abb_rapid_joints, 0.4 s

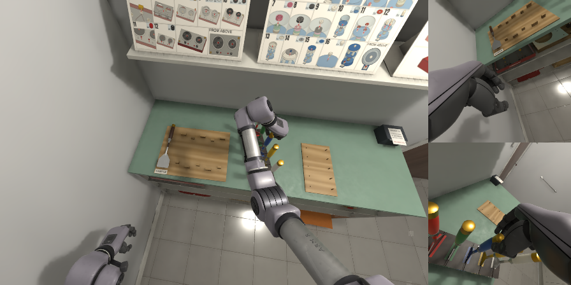R joints 34 -7 65 -44 -105 93, 562 -315 325, 0 0 -100, -15 -99 0, 20, tips 15 28 124, 22 63 125, 5 65 125, -12 43 56, -28 40 51. L joints -50 28 132 10 -55 20, 195 337 214, -21 0 -98, -98 4 21, 26, tips 15 -26 124, 22 -68 126, 5 -68 126, -11 -40 66, -27 -38 59. Torso joints 761. Base. Camera 222 -7 993, 44 -5 -90, -11 -99 0
T_ROB_R: MoveAbsJ [34.4,-7.3,65.3,-43.7,-104.9,93.2], vmax, fine, tool0;
T_ROB_R: g_MoveTo 20.4;
T_ROB_R: Set_thumb [14.8,28.4,124.4];
T_ROB_R: Set_index [21.9,62.9,125.1];
T_ROB_R: Set_middle [5.0,64.8,125.3];
T_ROB_R: Set_ring [-11.8,43.1,56.1];
T_ROB_R: Set_little [-27.7,39.8,51.0];
T_ROB_L: MoveAbsJ [-49.8,28.3,132.0,10.4,-55.3,19.9], vmax, fine, tool0;
T_ROB_L: g_MoveTo 26.5;
T_ROB_L: Set_thumb [14.6,-26.2,124.1];
T_ROB_L: Set_index [22.3,-67.6,125.6];
T_ROB_L: Set_middle [5.0,-67.7,125.6];
T_ROB_L: Set_ring [-11.3,-39.8,65.6];
T_ROB_L: Set_little [-27.1,-37.8,59.2];
Set_torso [760.5];
Set_base [0.0,0.0,0.0];

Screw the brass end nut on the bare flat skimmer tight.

T_ROB_R: MoveAbsJ [21.6,-5.5,88.1,-33.7,-85.5,47.6], vmax, fine, tool0;
T_ROB_R: g_MoveTo 30.8;
T_ROB_R: Set_thumb [14.8,24.3,124.4];
T_ROB_R: Set_index [22.8,69.6,125.1];
T_ROB_R: Set_middle [5.0,70.4,125.4];
T_ROB_R: Set_ring [-11.7,41.6,62.5];
T_ROB_R: Set_little [-27.5,38.3,57.1];
T_ROB_L: MoveAbsJ [-49.8,28.2,132.0,10.4,-55.3,19.9], vmax, fine, tool0;
T_ROB_L: g_MoveTo 26.7;
T_ROB_L: Set_thumb [14.6,-26.1,124.1];
T_ROB_L: Set_index [22.5,-67.6,125.6];
T_ROB_L: Set_middle [5.0,-67.8,125.6];
T_ROB_L: Set_ring [-11.5,-39.9,65.2];
T_ROB_L: Set_little [-27.4,-37.9,58.6];
